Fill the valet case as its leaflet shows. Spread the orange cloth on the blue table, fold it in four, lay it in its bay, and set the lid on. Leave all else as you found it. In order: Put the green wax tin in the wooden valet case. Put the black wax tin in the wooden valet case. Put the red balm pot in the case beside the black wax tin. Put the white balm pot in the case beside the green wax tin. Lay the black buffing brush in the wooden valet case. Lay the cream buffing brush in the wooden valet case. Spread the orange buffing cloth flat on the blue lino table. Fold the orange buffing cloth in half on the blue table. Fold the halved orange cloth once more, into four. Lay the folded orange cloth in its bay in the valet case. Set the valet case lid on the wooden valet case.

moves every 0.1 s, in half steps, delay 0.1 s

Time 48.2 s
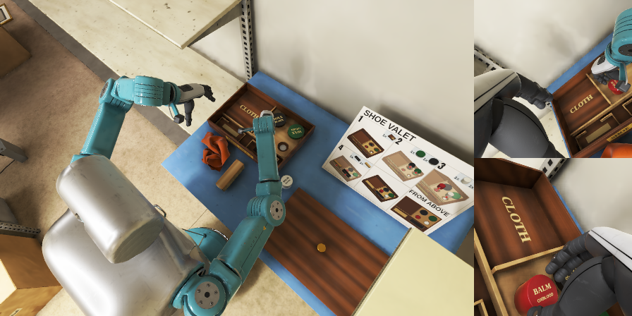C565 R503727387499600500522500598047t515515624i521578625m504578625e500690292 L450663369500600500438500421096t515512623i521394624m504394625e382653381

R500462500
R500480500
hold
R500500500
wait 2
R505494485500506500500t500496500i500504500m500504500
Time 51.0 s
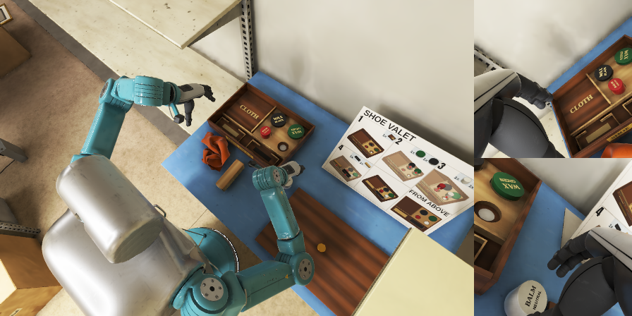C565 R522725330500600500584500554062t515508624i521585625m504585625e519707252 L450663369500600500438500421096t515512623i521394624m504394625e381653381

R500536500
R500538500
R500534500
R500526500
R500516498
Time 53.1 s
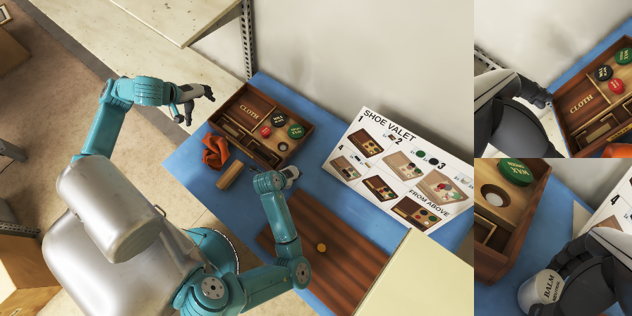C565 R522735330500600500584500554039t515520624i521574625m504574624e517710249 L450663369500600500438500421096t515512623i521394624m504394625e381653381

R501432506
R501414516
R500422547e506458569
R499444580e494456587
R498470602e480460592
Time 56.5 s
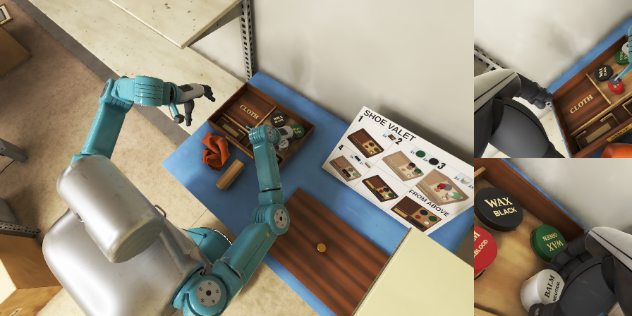C565 R521733371504600498584498554039t515520624i521574625m504573625e503697286 L450663369500600500438500421096t515512623i521394624m504394625e382653382

R500498500t500499500i500501500m500501500
Rt500498500i500501500m500501500
R500492500t500498500i500502500m500502500
R500478500t500497500i500503500m500503500
R500460500t500494500i500506500m500506500
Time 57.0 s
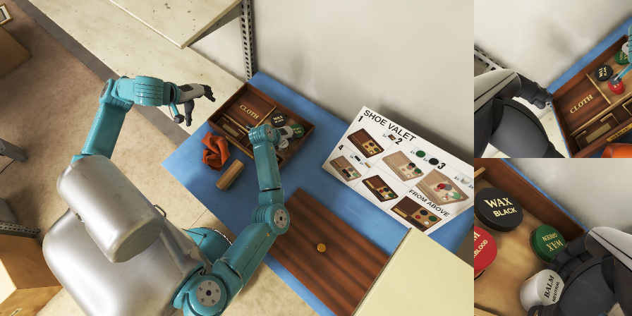C565 R521733371504600498584498554044t515517624i521576625m504575625e503697286 L450663369500600500438500421096t515512623i521394624m504394625e382653382

R500448500t500495500i500504500e511474506
R500448500
R500456500i500501500
R500470500m500501500
hold
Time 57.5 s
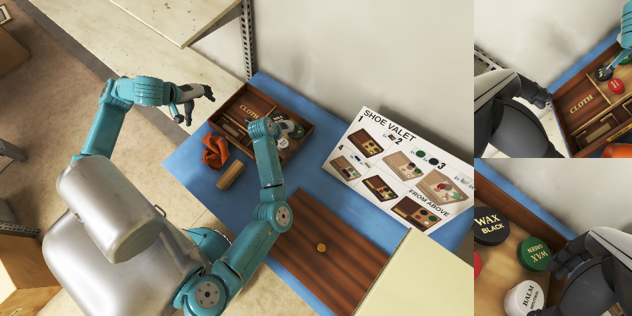C565 R521720371504600498584498554054t515512624i521581625m504581625e505691288 L450663369500600500438500421096t515512623i521394624m504394625e382653382

hold
hold
R511498486503504503500t500498500i500503500m500502500
R525494469507508506500
R544494446512514511500
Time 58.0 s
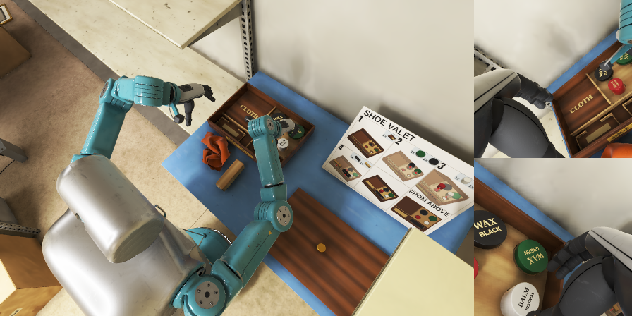C565 R521719370503600499585498553056t515511624i521582625m504582625e506691287 L450663369500600500438500421096t515512623i521394624m504394625e382653382

R558492429515518514500
R566494414519522516500
R567498406521524517500e547532404
R568502402521524519500
R568502402521524519500
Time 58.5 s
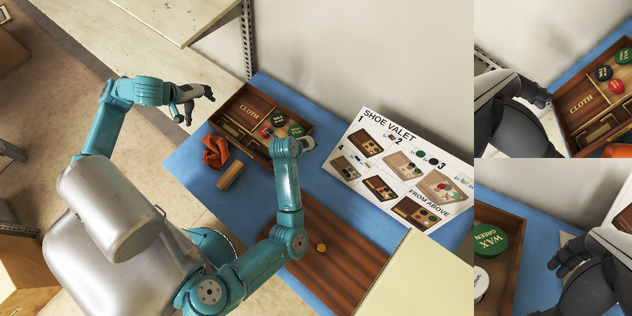C565 R537717349491598517593503536059t515510624i521584625m504584625e519701263 L450663369500600500438500421096t515512623i521394624m504394625e381653382

R566504404521524519500
R566504404521524517500
R566504404521524517500
R566506402521524519500
R566508404521524519500
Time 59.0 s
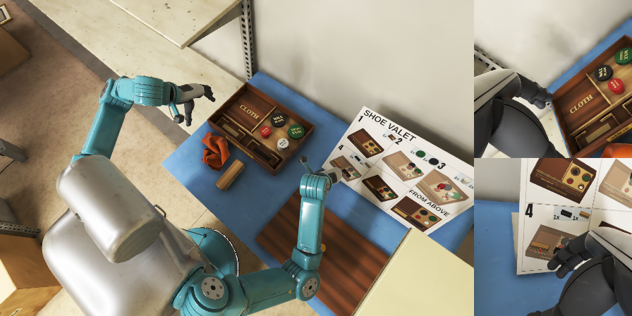C565 R553718327482591536598512518059t515510624i521584625m504584625e522706242 L450663369500600500438500421096t515512623i521394624m504394625e381653382

R565508406519524514500e497502411
R560508413511528504500
R554506420505534495500
R549508425500536490500
R549508427499538487500
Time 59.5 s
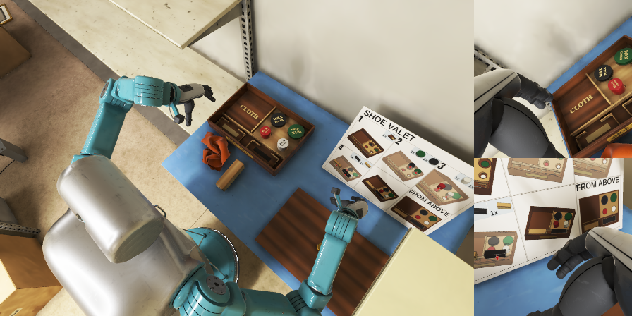C565 R571720302489584554598518493059t515510624i521584625m504584625e520707218 L450663369500600500438500421096t515512623i521394624m504394625e382653382

R550510429499538487500
R550510429499538487500
R551510427499536487500
R551510427501536488500
R551510427501538488500
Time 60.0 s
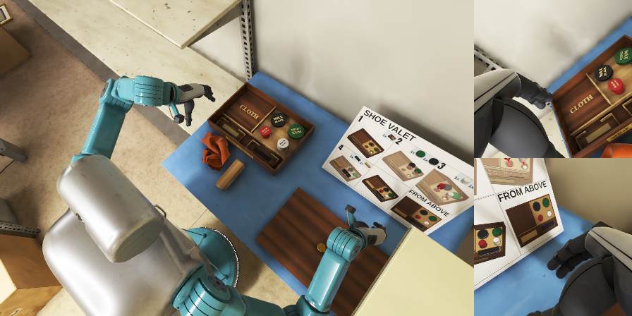C565 R585722282516584553592507461059t515510624i521584625m504584625e516709210 L450663369500600500438500421096t515512623i521394624m504394625e382653382

R552510429498538489500e493500486
R554510430500532492500
R554506430501524494500
R554506430500518498500
R556502430502512502500
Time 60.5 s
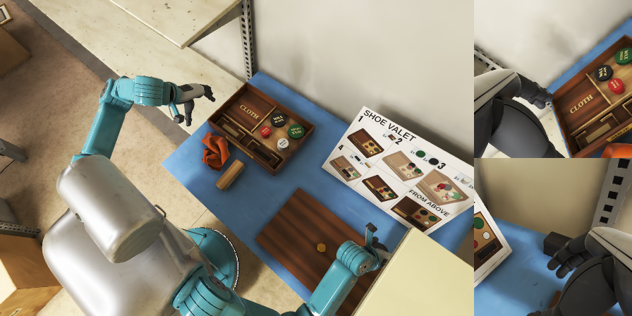C565 R600724263536581546578502437059t515510624i521584625m504584625e515708207 L450663369500600500438500421096t515512623i521394624m504394625e382653382

R558502429503510505500e511478486
R558502429503510505500e515474487
R555502436507508506500
R549502445510506510500
R537502459515504516500
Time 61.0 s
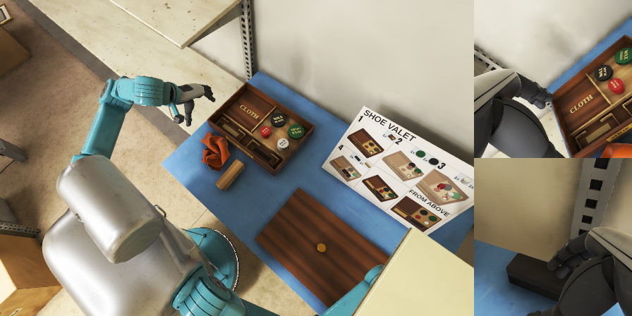C565 R613725247536581546572507431059t515510624i521584625m504584625e518704205 L450663369500600500438500421096t515512623i521394624m504394625e382653382

R527504471519502518500
R518504483517502516500
R513502488512500513500
hold
hold
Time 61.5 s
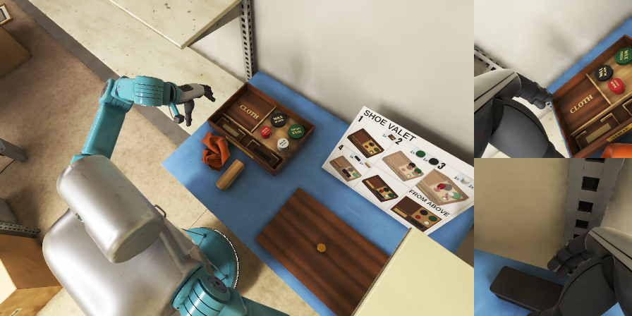C565 R620725241525578557569527432059t515510624i521584625m504584625e522698207 L450663369500600500438500421096t515512623i521394624m504394625e382653382

hold
R504512501t500501500i500498500m500499500
R508524502
R511532504
R512534509
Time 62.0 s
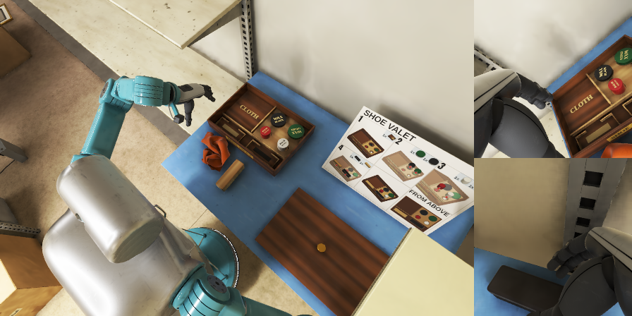C565 R621729240524578557569527433057t515510624i521583625m504583625e523699209 L450663369500600500438500421096t515512623i521394624m504394625e382653382

R512530511
R509522508
R505512505
hold
hold
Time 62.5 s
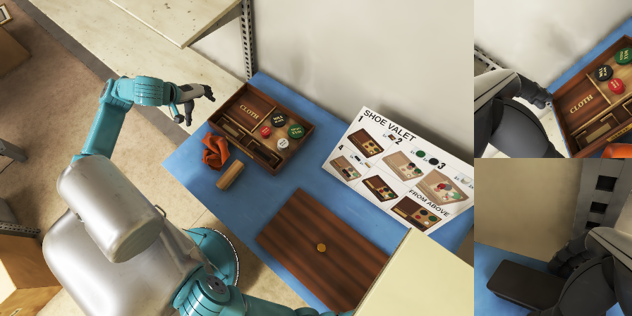C565 R623734242524578557569527433057t515511624i521583625m504583625e524699212 L450663369500600500438500421096t515512623i521394624m504394625e382653382

Rt500503500i500497500m500497500
Rt500508500i500492500m500492500
Rt500512500i500488500m500488500
Rt500507500i500493500m500493500
Rt500502500i500499500m500501500
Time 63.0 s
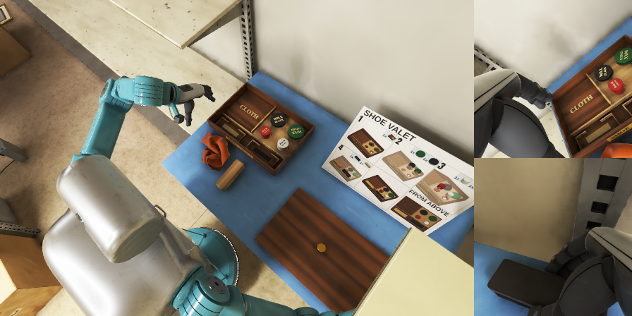C565 R623734242525578557569527433041t515518625i521573626m504575626e524699212 L450663369500600500438500421096t515512623i521394624m504394625e382653382

Rt501507499i500499499m500500499
Rt501512498i500495499m500498499
Rt501510498m500496499
Rt500512498i499491499m501493499
Rm501492498
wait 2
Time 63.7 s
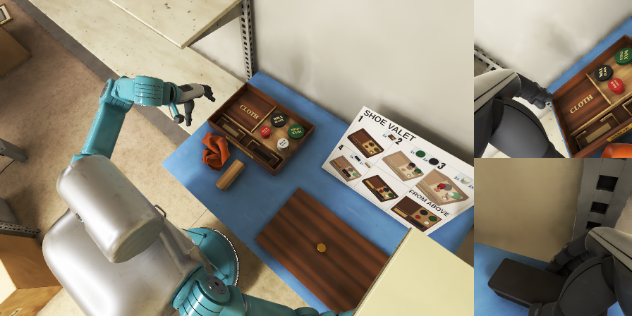C565 R623734242525578557569527433039t515520624i521573625m504575625e524699212 L450663369500600500438500421096t515512623i521394624m504394625e382653382

R497484503
R494468509
R480460528
R463466549
R444480568
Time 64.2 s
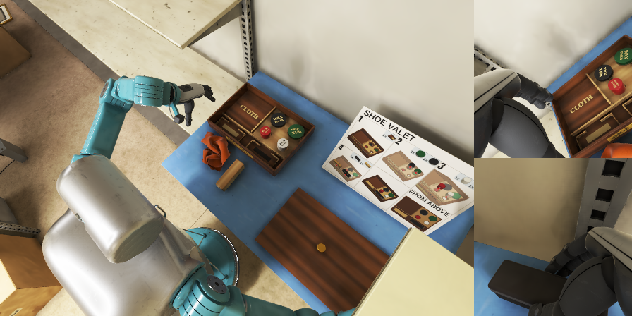C565 R620728246525579557569527432039t515519624i521573626m504575625e524699212 L450663369500600500438500421096t515512623i521394624m504394625e382653382

R434490580e483526504
R428494587e483526511
R428492587e486526517
R427492584502490500500e488524516
R427490582502480502500e491518512
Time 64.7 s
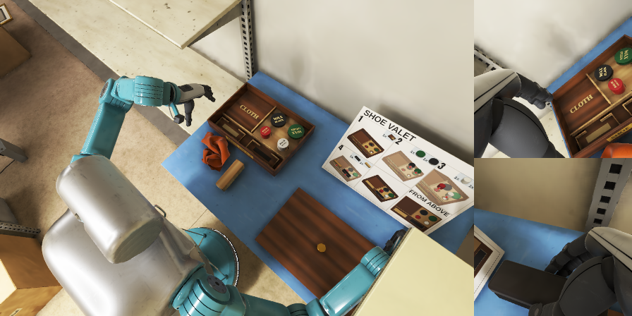C565 R603725267525578557569527433039t515519624i521573626m504575625e519706214 L450663369500600500438500421096t515512623i521394624m504394625e382653381

R427486581500470502500
R427482581500462500500
R428480579502460500500
R427480574502460502500
R427480574500460502500
